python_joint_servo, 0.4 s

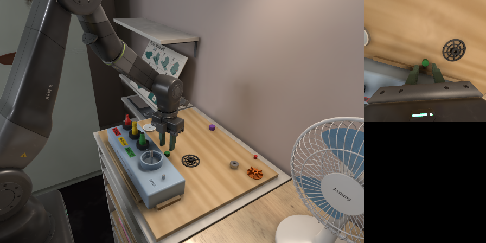R joints -20 41 90 0 49 -2, 538 108 945, 0 0 -100, 38 -92 0, 34. Torso joints 508. Base. Camera 200 -486 1464, 48 71 -52, 85 -53 5
arm.servo_j([-0.355, 0.721, 1.568, 0.003, 0.854, -0.038])
arm.gripper.move(0.034)
torso.move(0.508)
base.move(0.000, 0.000, 0.000)

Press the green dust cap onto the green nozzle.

arm.servo_j([-0.355, 0.737, 1.577, -0.001, 0.824, -0.040])
